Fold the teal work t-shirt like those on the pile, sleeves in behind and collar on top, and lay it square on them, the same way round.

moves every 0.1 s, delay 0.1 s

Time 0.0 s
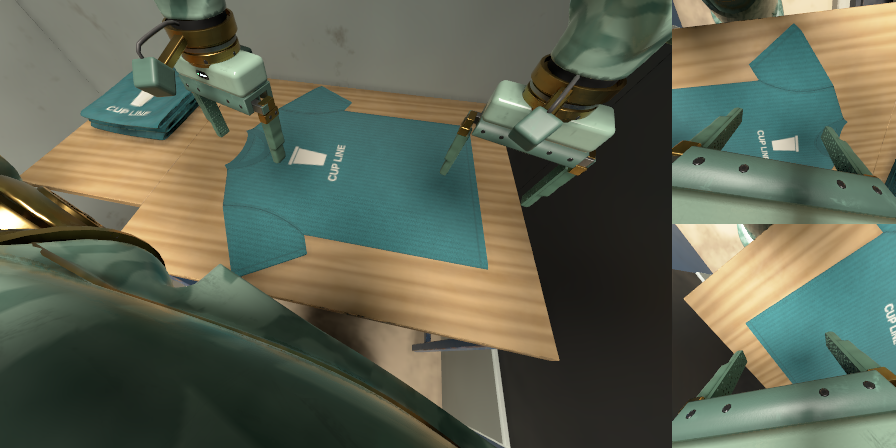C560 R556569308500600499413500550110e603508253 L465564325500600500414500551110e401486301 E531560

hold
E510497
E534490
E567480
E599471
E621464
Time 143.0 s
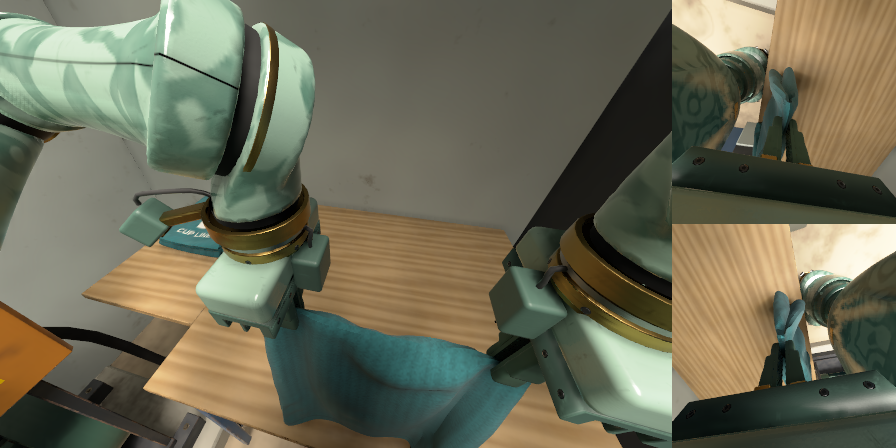C538 R540561272501600506476506403006e611511263 L488561285502600505524494597008e420508309 E514538

hold
L500499500
E497504
E482522
E461547
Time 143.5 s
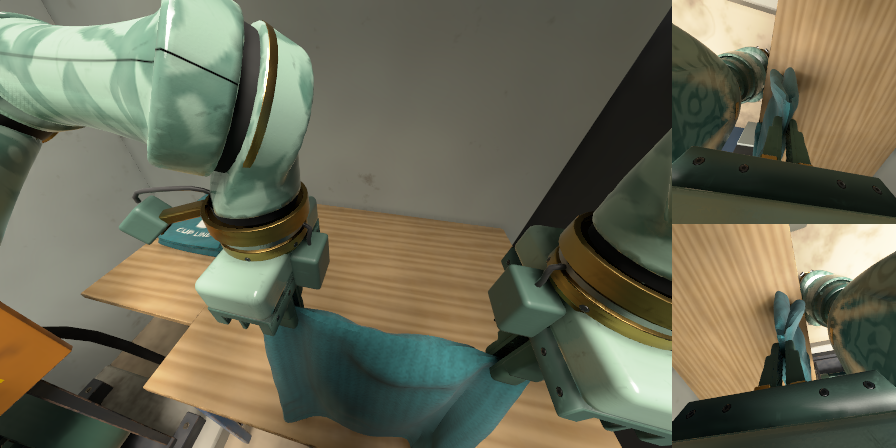C539 R539561273500600506477506403006e611511264 L487561285502600505523495597008e419508309 E514539

E447565
E449562
hold
hold
hold
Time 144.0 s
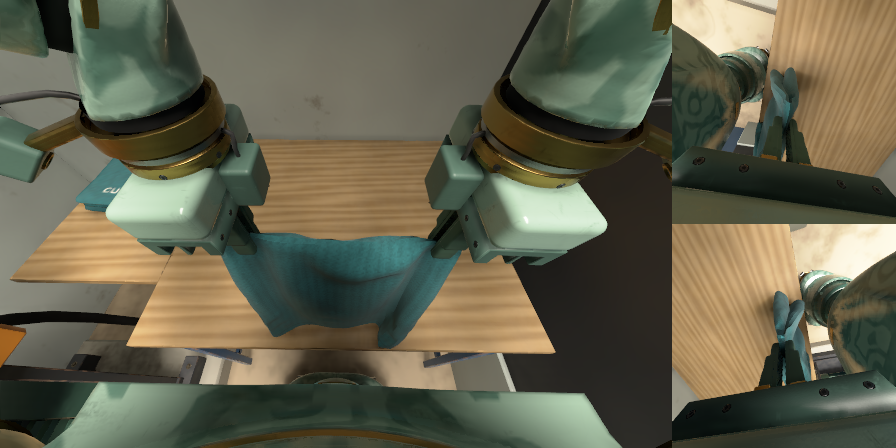C554 R529556283499600506499506400006e601505291 L475556284501600505501495600008e403503292 E501554

hold
hold
hold
hold
hold
hold
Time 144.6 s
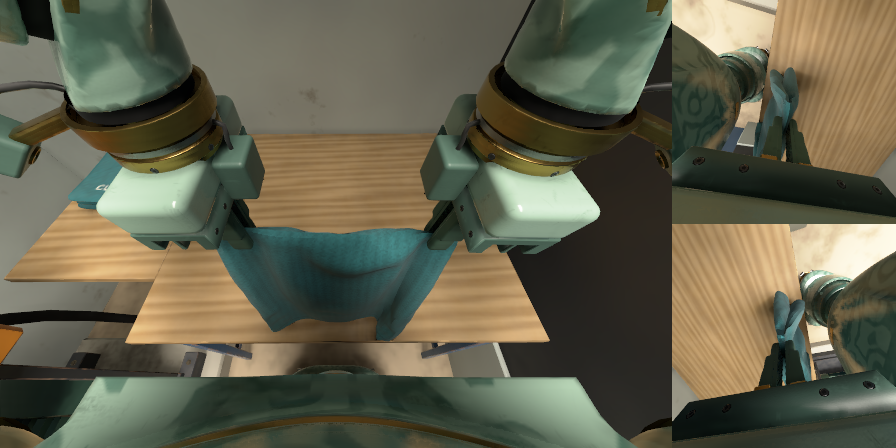C555 R528555284499600506500506400006e600505292 L475555284501600505500495600008e403503291 E500555

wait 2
R500500500 L500500500
R500503503 L500503503
R500507507 L500507507
R500511512 L500511512
R500515516 L500515516e498518508
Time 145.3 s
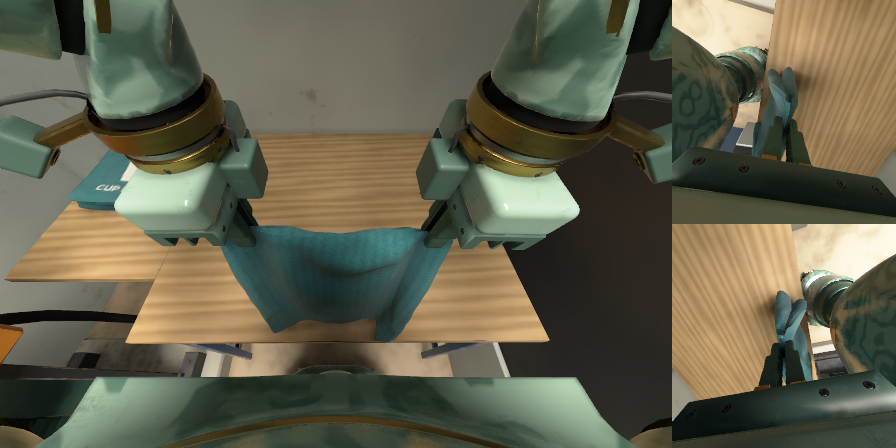C555 R528559287499600506500506400006e600508294 L475559287501600505500495600008e402506293 E500555

R500519520 L500519519501500500500e498521509
R501521522 L500522522e498523509
R501522522 L500523522501500500500e498523508
R500523523502500500500e501512504 L500522522e499523507
R500522523e501525506 L500522523502500500500
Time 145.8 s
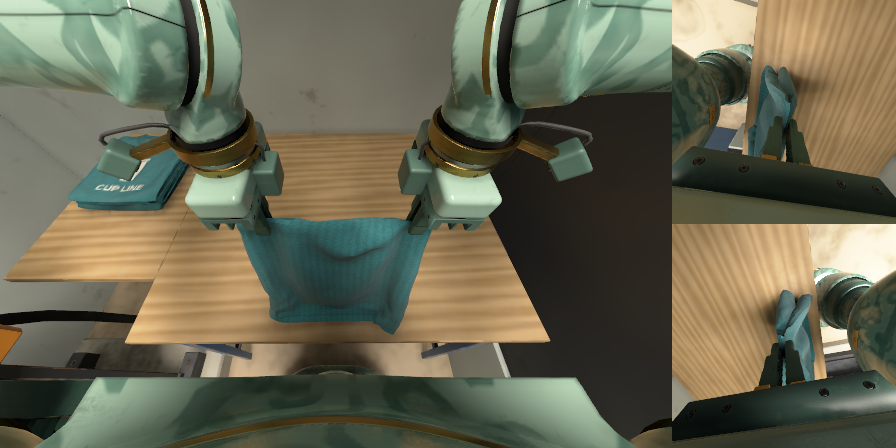C555 R528570299499600506500506400006e601518297 L475570298501600505500495600008e402518297 E500555

R500521523 L499522523
R500523523502501501500 L500523522502500500500
R500523523 L500523522
R501522522502500500500 L500522523502500499500
R500522523502500500500 L500522523502500499500
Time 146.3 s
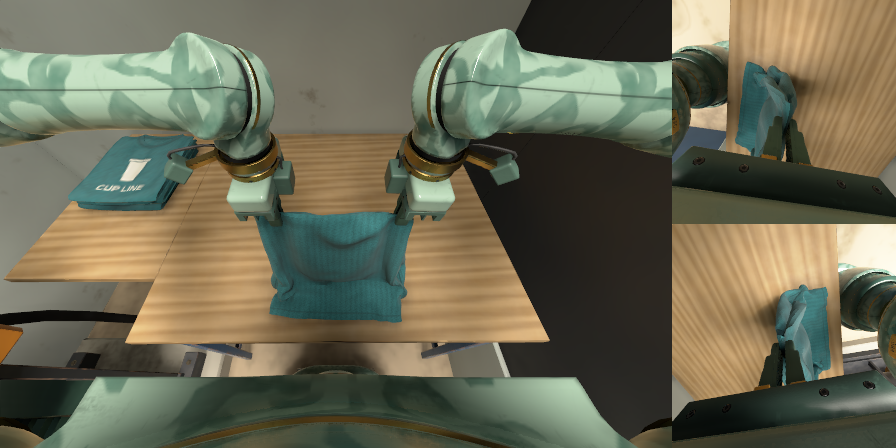C555 R528583312499600508500508400006e601533299 L475583311501600508500492600008e402530299 E500555

R500522523502500501500 L500523523503500499500
R500522523503500501500 L500523523
R500522523 L500522522503500500500
R500522523503500501500 L500522522503500500500
R500523523503500501500 L500522523503500499500e504523500
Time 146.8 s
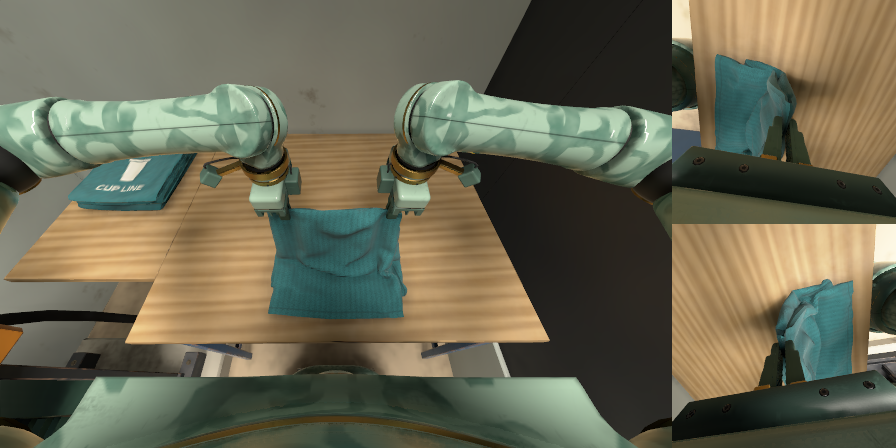C555 R528596324498599512500512401006e600545300 L475596324502599512500488599008e403542300 E500555

R500523523503500500500 L500522523503500499500
R500522523503500500500e495522499 L500523523
R500521523503500501500 L501522523503500499500
R500522524503500501500 L501522523
R500522524503500501500 L500522523503500499500
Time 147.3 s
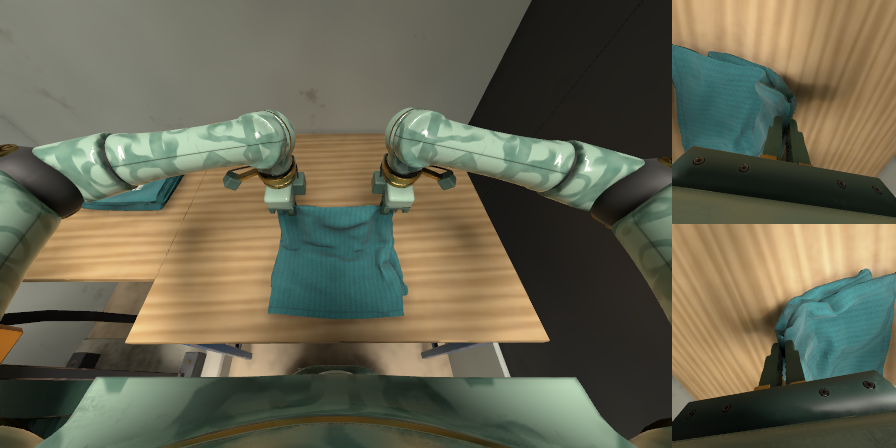C555 R528609337497599515500515401006e596556300 L475609337503599515500485599008e406553300 E500555

R500521524504500501500 L500522523504500499500
R500521524504500501500 L501521523504500500500
R500521524504500501500 L501521524504501499500
R500521524504500501500 L501521524504501499500
R500521524504500501500 L500521524504500499500
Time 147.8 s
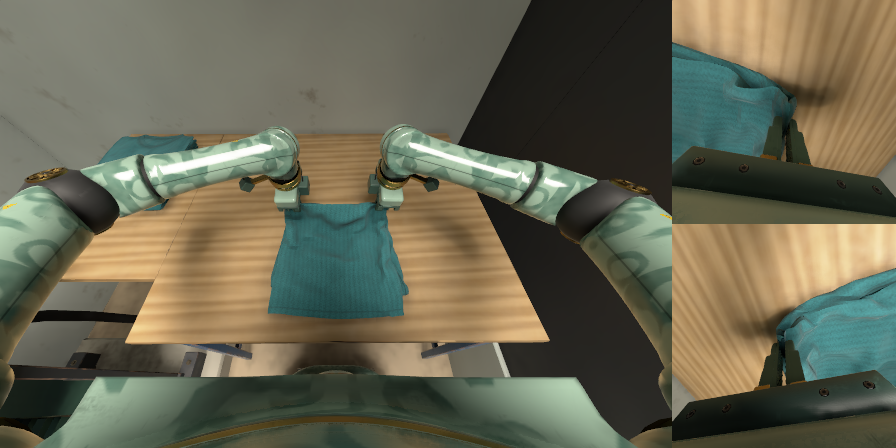C555 R528622350496598521500521402006e591564299 L475622350503598521501479598008e412561300 E500555

R499520523504500501500 L500520524
R500518521 L501518521503500499500
R500516519503500500500 L501516518503500499500
R499511515 L501511514
R499507510502500501500 L500507510502500500500
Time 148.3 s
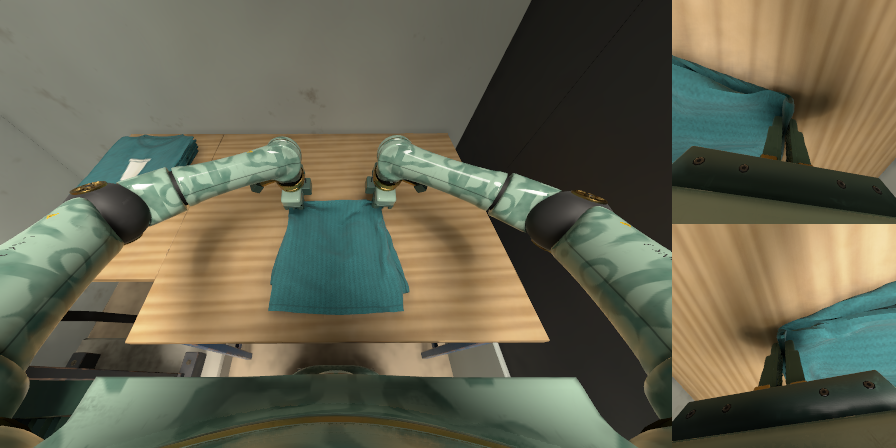C555 R528632361496597524500524403006e585569300 L475632361504597524500476597008e418567300 E500555

R499502505 L501503505
hold
hold
R500499500
hold
R500500500500500500540 L500499500501500500540
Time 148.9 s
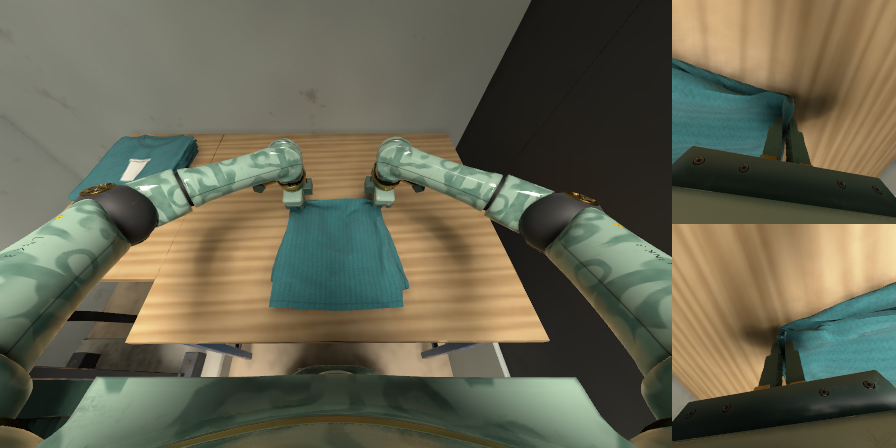C555 R528633362495597525500526403006e584569300 L475633362504597525500475597008e419567301 E500555

R500499500500500500540 L500499500501500500540
R500499499500500500529 L500499500500500500524
hold
hold
hold
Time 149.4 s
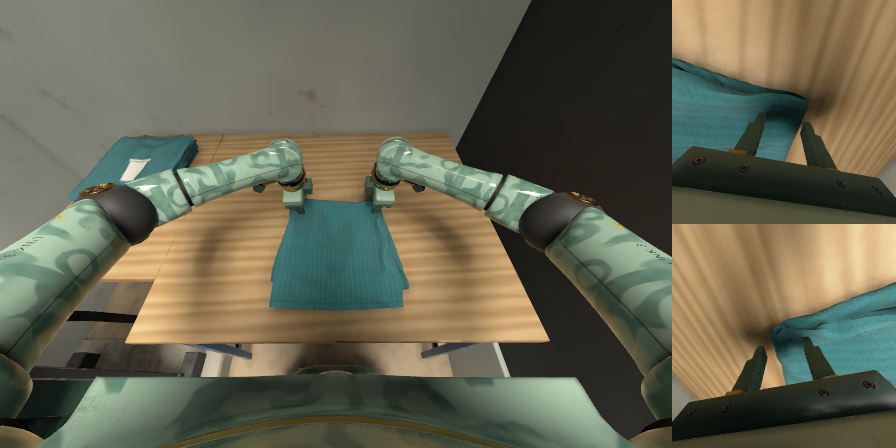C555 R528633362495597525500525403050e584569300 L475633362504597526500474597049e419567301 E500555

L500499499
R499494498499500499500 L500494498499500501500
R499487496498501498500 L500488496498499502500
R500481493497503497500 L500482493496497502500
R501478489496505498500 L500477490495495502500
R502474485495509500500 L501472486496491500500
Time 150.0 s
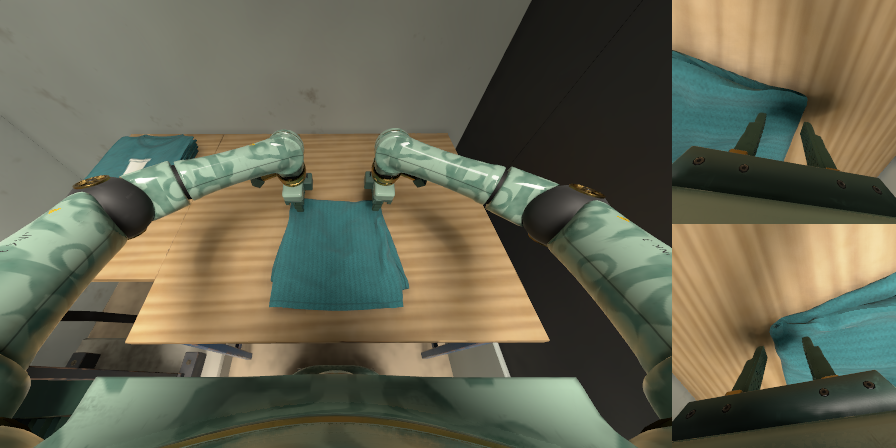C555 R528626360499598522497522402050e584565301 L475626360500598521497479598049e419563302 E500555

R503472480495513502500 L500470482496487499500
R505472476496515502500 L500471479496485498500
R506474474496515502500 L501472477496484497500
R507479472495515503500 L501475477496484497500
R507484472495516503500 L501480477496485498500
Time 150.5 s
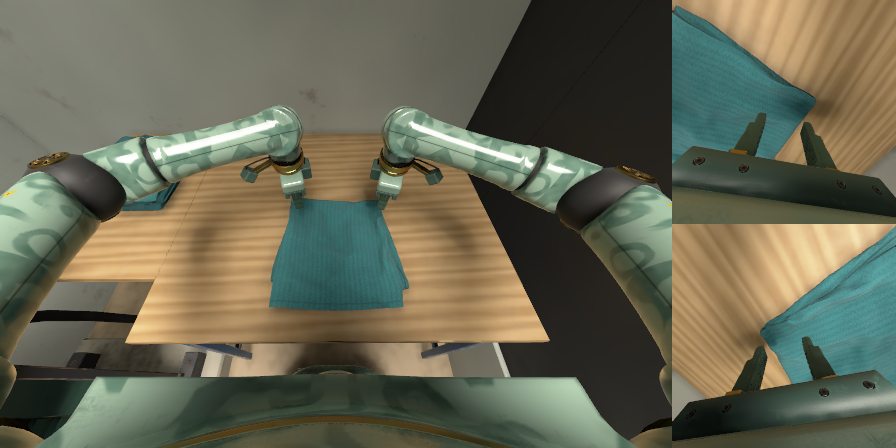C555 R531613349500599515473515405050e591559301 L475612350500599515472485595049e414556303 E500555

R505491474496516502500 L501485477496485498500
R504496476497516501500 L501488478496484498500
R504499476497516501500 L501491479497484499500
R504500477497515501500 L502492479497484499500
R504501477497515501500 L503492479497484499500
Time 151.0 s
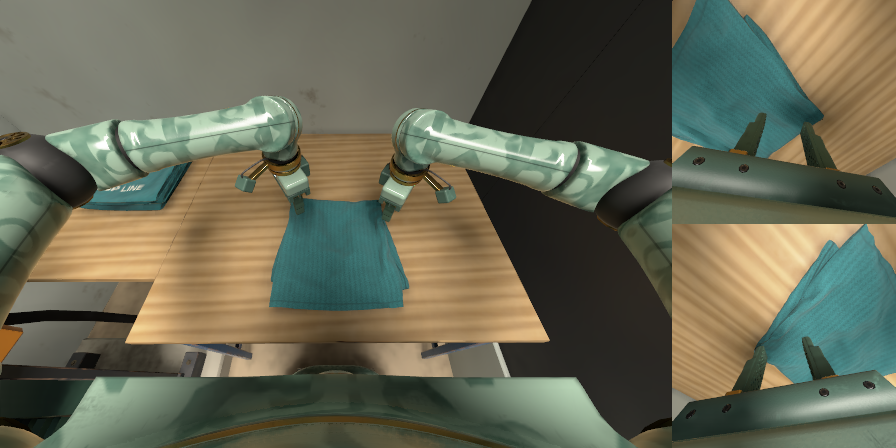C555 R534609334501600509443508418050e600553298 L476604337499600509443492582049e410547303 E500555

R504502477497516501500 L503493479498484499500
R504502478498516501500 L504494479498485499500
R504502478498516501500 L505494479498485499500
R504503478498515501500 L506494480498484499500
R503503478498515501500 L506495480498484500500
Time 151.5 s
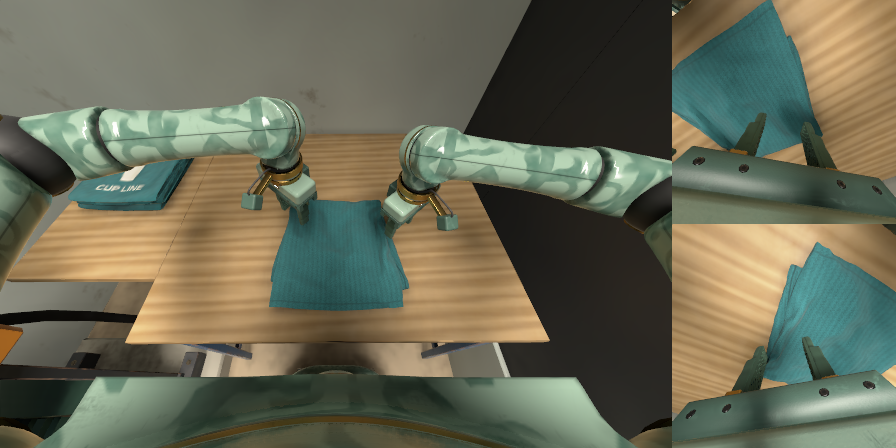C555 R536611322501600506421504439050e605552296 L478601326499600506421496561049e409542303 E500555

R502504478497516501500 L506496480497485500500
R502504477497516501500 L506496481497485499500
R502504476498515501500 L506497481498485499500
R501505476498515501500 L506498482498484499500
R501506475498515501500 L507499483498484499500
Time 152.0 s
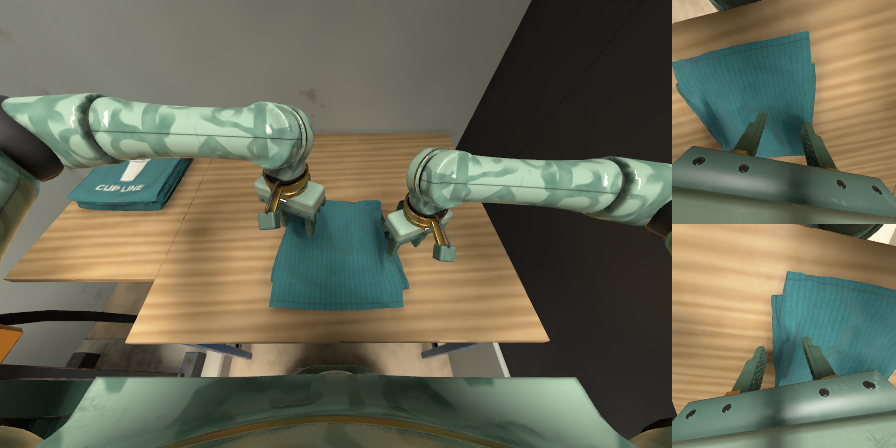C555 R537613311501600502407501462050e608551294 L481599316499600502407498538049e410537304 E500555

R500509475498515500500 L508499484499485499500
R500514474499514500500 L508501484500486499500
R499520473500513500500 L508503485500487500500
R499523475500512500500 L508503487499488500500
R500523478500510500500 L507504490500490500500
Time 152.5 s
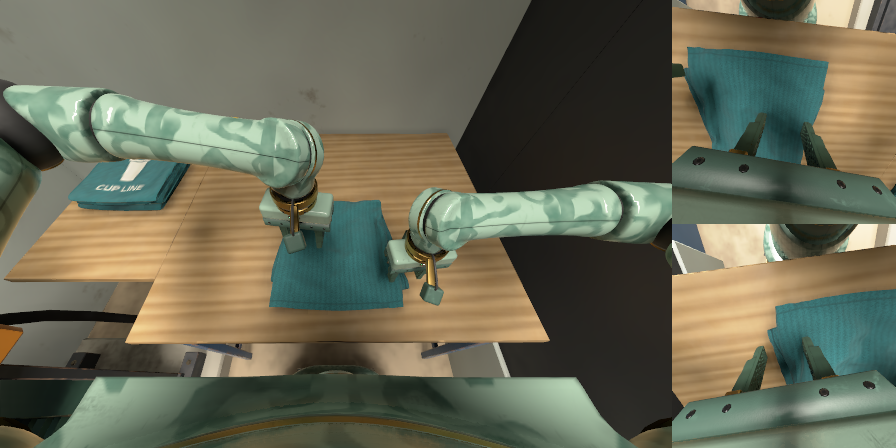C555 R538622295501600500400501491050e609556291 L486600307500600500400500509049e414534305 E500555

R500518483500508501500 L506503492500492500500
R500512488500506501500 L504502494500495500500
R500506494 L502501497
L500500499500499500500
L500500500
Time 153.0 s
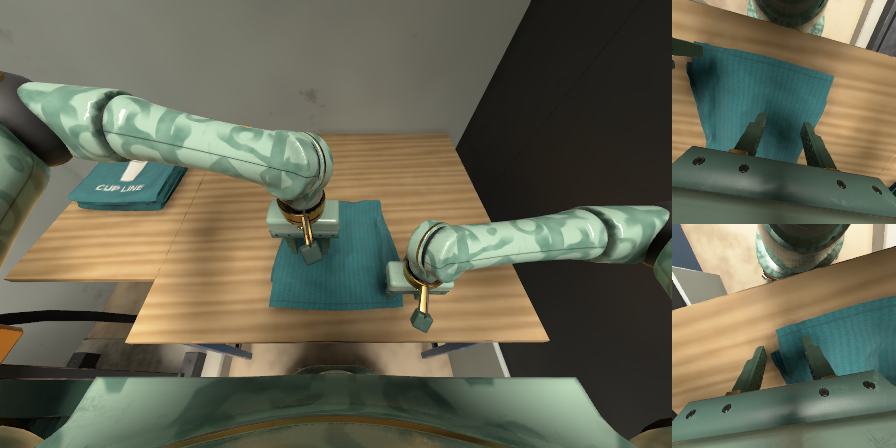C555 R538628290500600500400500500050e609561289 L488602305499600500400499500049e417533306 E500555

hold
hold
hold
R500504500
R500509499
R500515499
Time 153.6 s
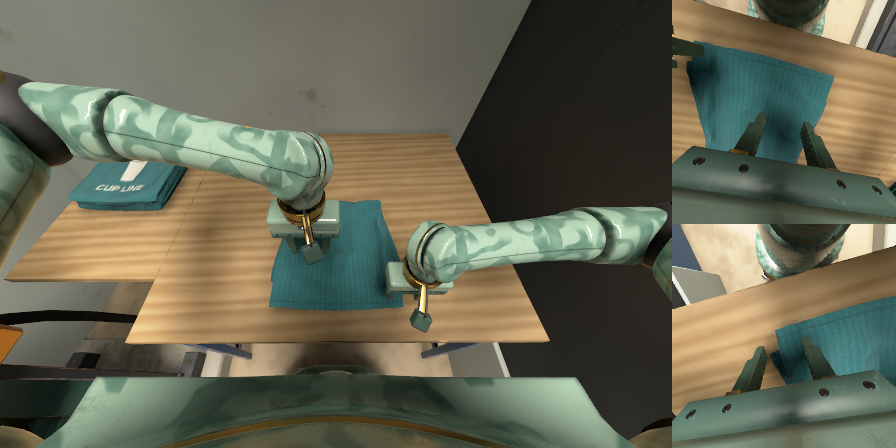C555 R538630290500600500400500500050e609562289 L488602305499600500400499500049e417533306 E500555

R499519499
R499521500
R500520500500500500500
R500516500
R500510500
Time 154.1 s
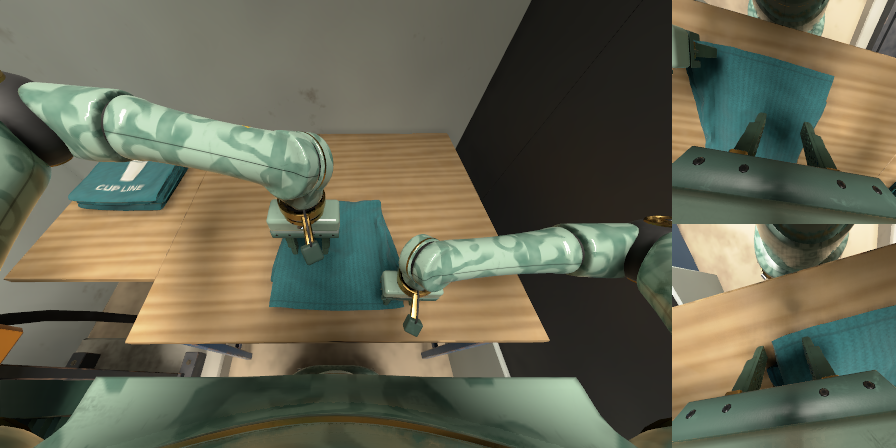C555 R537641290500600500400500500050e608568287 L488602305499600500400499500049e417533306 E500555

R500505499
hold
hold
hold
R501502499500500499460
R501502499500500499460
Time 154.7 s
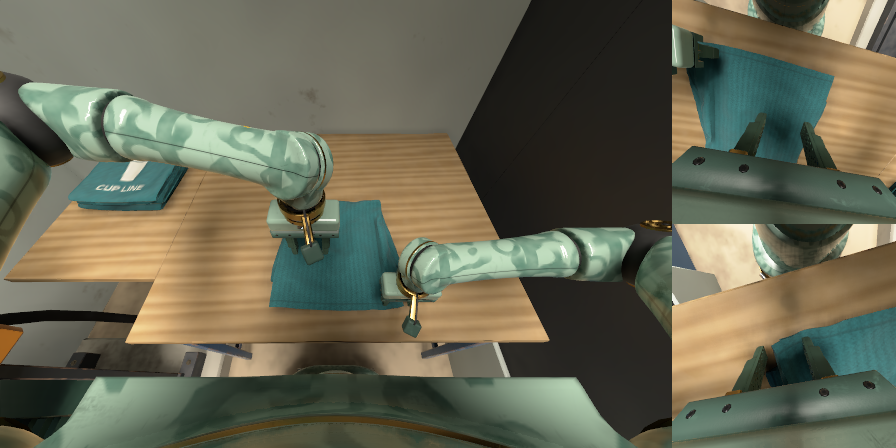C555 R537641290499600500400499500050e608569286 L488602305499600500400499500049e417534306 E500555

R501502499499500499460
R501502499499500499493
R501503499500500499495
hold
hold
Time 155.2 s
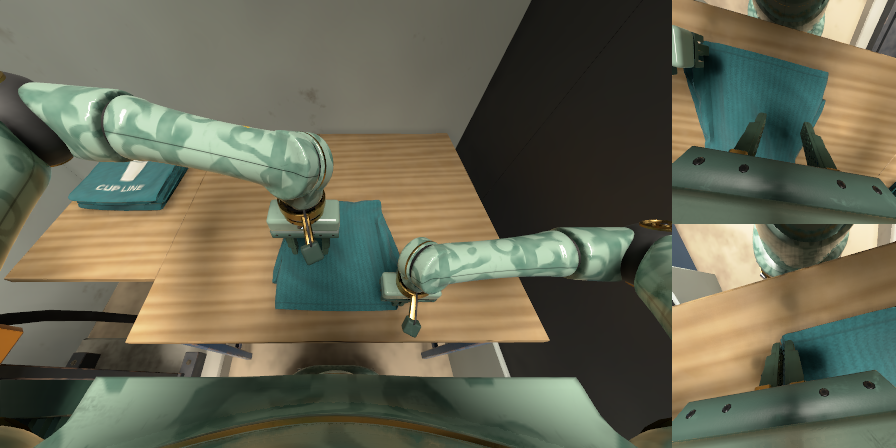C555 R537641290500600501400500500004e608569287 L488602305499600500400499500049e417534306 E500555

hold
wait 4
R502497500
R502490500499499499500
R502481502499498500500
R502473503500497500500
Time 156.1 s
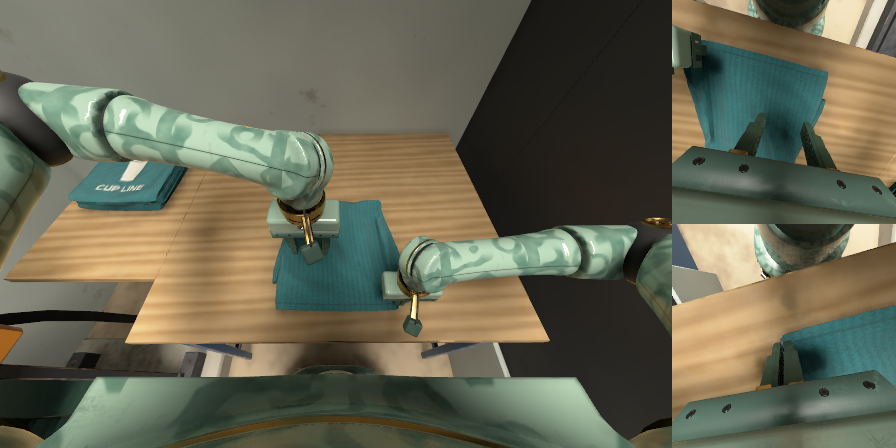C555 R538639290500600500400500499003e608568287 L488602305499600500400499500049e417533306 E500555

R503468505500496500500
R505466508501494499500
R506466511502491499500 L501499499
R507467514503489499500 L502498498
R509467517503488499500 L503497497
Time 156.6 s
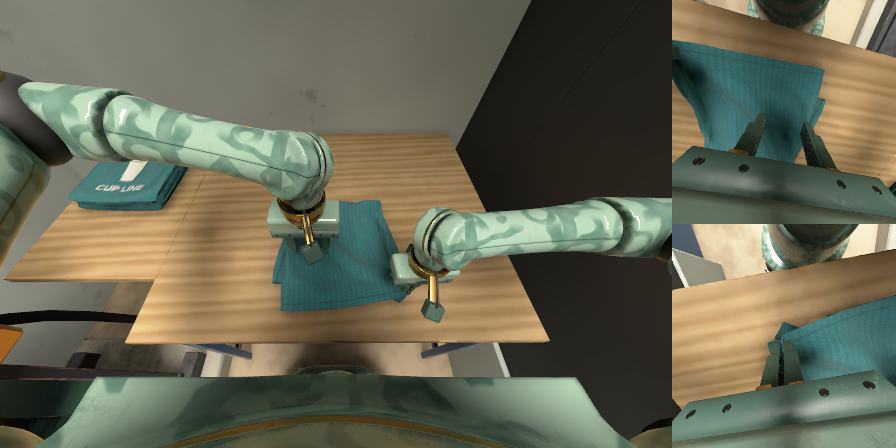C555 R540621295500600503401501487003e612554289 L488602305499600500400499500049e417533306 E500555

R511468520504487498500 L504496497
R511469523504487498500 L505496497
R512471525504487499500 L505496497
R513473526504487499500e510490492 L506497497
R513475527504487499500 L507498496
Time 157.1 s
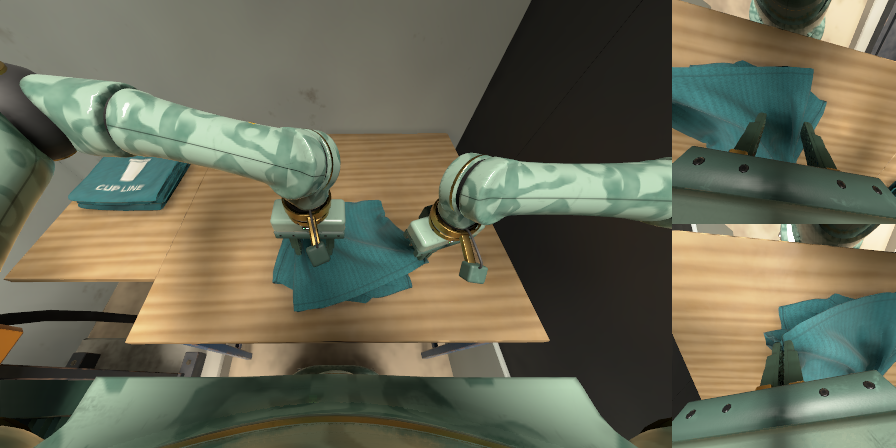C555 R546604308500599510407504463003e617544286 L490600303499600500400499500049e420531307 E500555

R513477527504487498500 L508499496
R514479527504487498500 L510499497
R515481528504487497500 L514501497e513505503
R516482529504487497500 L518502496
R516482531505487497500 L522504496
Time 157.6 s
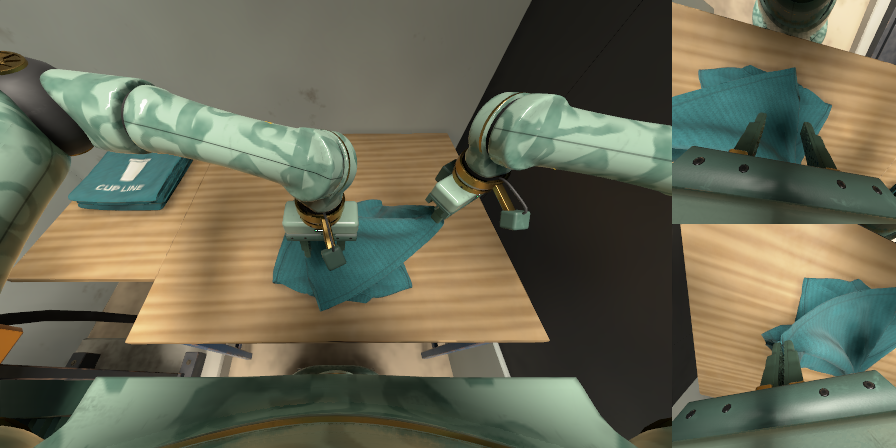C555 R553593322500599516418509443003e620541284 L496600302499600500400499500049e425532308 E500555

R517483532505488497500 L525505496
R517486533504488497500 L527506497
R517489533504487497500 L528506497
R516492534505487497500 L527507497
R515495534505488497500 L527508498
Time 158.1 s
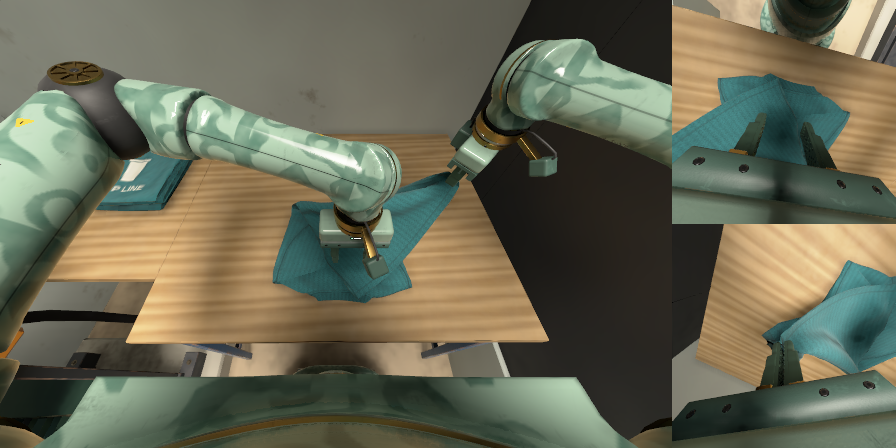C555 R563585342500597523437518425003e619541284 L511603300499600500400499500049e442535310 E500555

R514498533505489497500 L526511500
R515501534505490496500 L526514501
R514504535506490496500 L527517501e525519496
R513505534506490496500 L527520501
R512506531506491497500 L524520501
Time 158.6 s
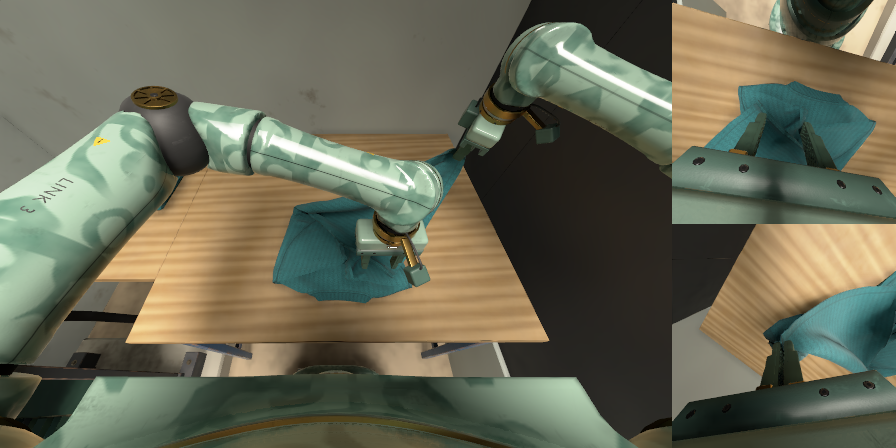C555 R571585361500595531455528415003e615544288 L526611300499600499400499500049e457542308 E500555

R510507527505493497500 L521518501
R507507521504494498500 L516515501
R505505514503496499500 L511511501
R502502507502498499500
L501501500
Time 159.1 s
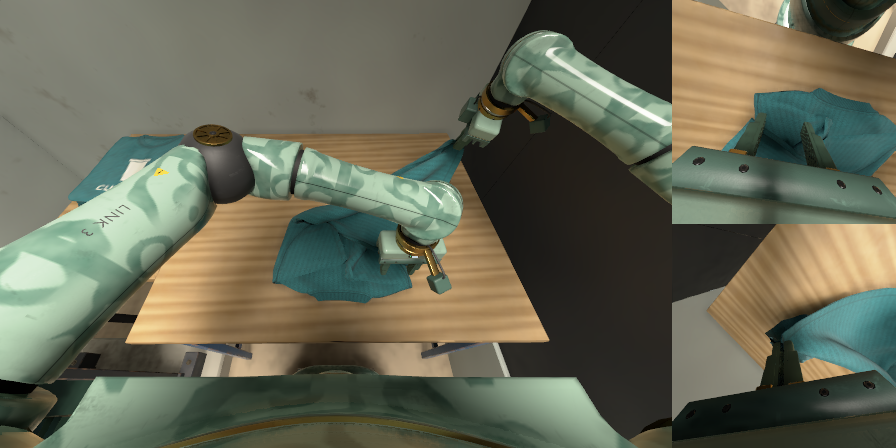C555 R575589373500593537465535413003e612547290 L535619301499600499400499500049e465548305 E500555

hold
R499500499
hold
hold
hold
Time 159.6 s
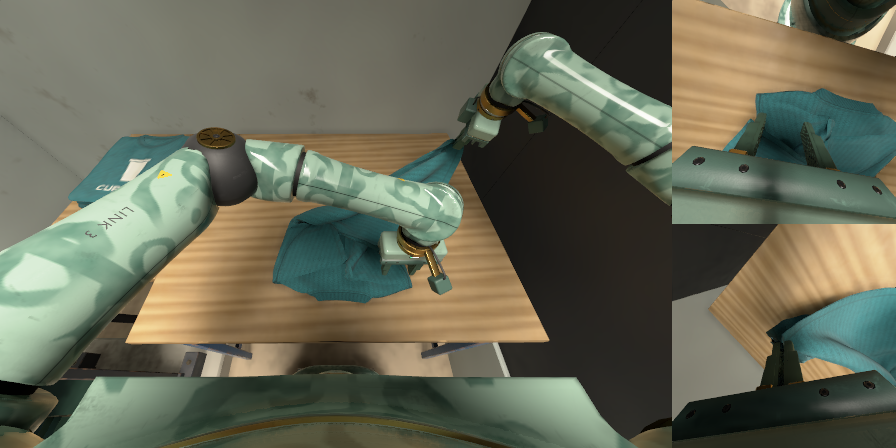C555 R575589373500593538466535413003e612548291 L535619301500600500400500500049e465548305 E500555

R499500499
hold
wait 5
L504502500
L508506501
L511510501
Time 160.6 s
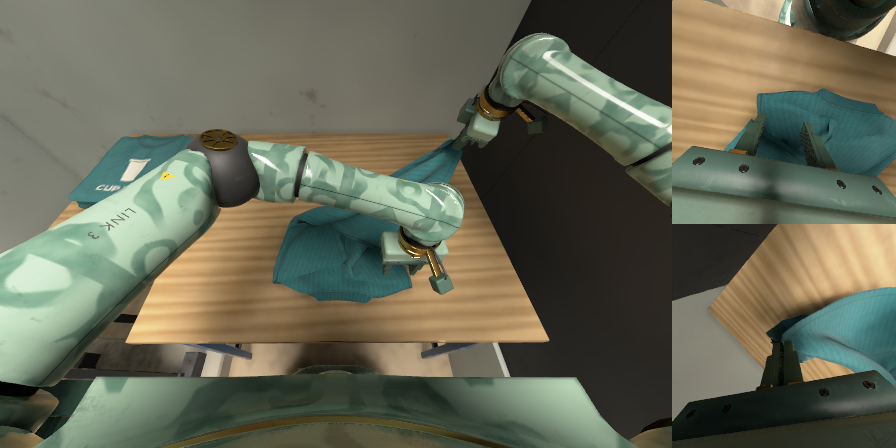C555 R575589373500593538466535413003e612548291 L537621302499600500400499500049e466549304 E500555

L514514502
L514518502
L513521502
L510523502
L507524501
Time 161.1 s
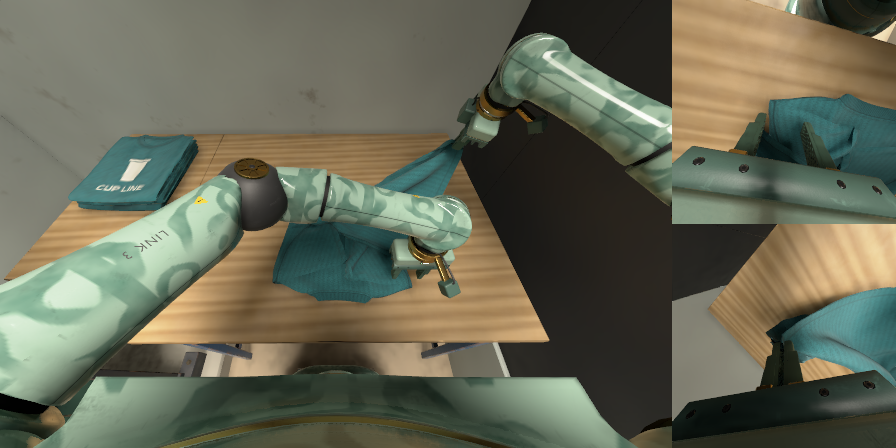C555 R575589373500593538466535413003e612548291 L544631303499600499400499500049e474557299 E500555

L503523501
L501520500
L500515500
L500510499
L500505500
